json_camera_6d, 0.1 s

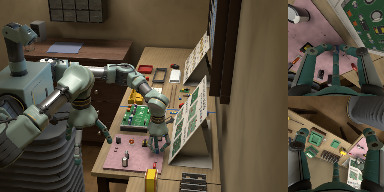R -191 160 1152, 0 89 46, 14 -45 88, 142, tips 0 -82 147, 71 41 147, -71 41 147. L 63 241 1632, 1 89 46, 95 14 -28, 23, tips 0 19 146, 17 -10 147, -17 -10 147. Base. Camera 984, 0 -89 -46
{"right": {"position": [-0.191, 0.160, 1.152], "rotation": [-0.991, -0.061, 0.123, 0.137, -0.453, 0.881], "gripper": 0.142, "thumb": [0.000, -0.082, 0.147], "index": [0.071, 0.041, 0.147], "middle": [-0.071, 0.041, 0.147]}, "left": {"position": [0.063, 0.241, 1.632], "rotation": [0.313, -0.436, 0.844, 0.950, 0.138, -0.281], "gripper": 0.023, "thumb": [0.000, 0.019, 0.146], "index": [0.017, -0.010, 0.147], "middle": [-0.017, -0.010, 0.147]}, "base": [0.000, 0.000, 0.000]}

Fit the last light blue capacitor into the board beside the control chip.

{"right": {"position": [-0.191, 0.160, 1.152], "rotation": [-0.991, -0.062, 0.123, 0.137, -0.452, 0.881], "gripper": 0.142, "thumb": [0.000, -0.082, 0.147], "index": [0.071, 0.041, 0.147], "middle": [-0.071, 0.041, 0.147]}, "left": {"position": [0.063, 0.241, 1.632], "rotation": [0.313, -0.436, 0.844, 0.950, 0.138, -0.281], "gripper": 0.018, "thumb": [0.000, 0.016, 0.146], "index": [0.013, -0.008, 0.147], "middle": [-0.013, -0.008, 0.147]}, "base": [0.000, 0.000, 0.000]}
